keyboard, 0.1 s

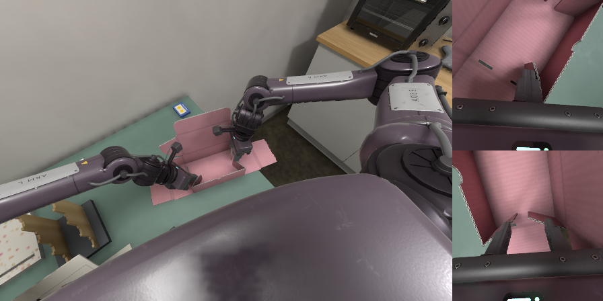R 33 614 344, -17 99 -1, -24 -3 97, 51. L -118 629 246, 45 86 24, 75 -22 -63, 0. Base. Head -26 60. Camera 1514, 0 87 50, 100 0 0

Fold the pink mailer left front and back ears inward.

L> a19 r8 w4 i1 q4 l3
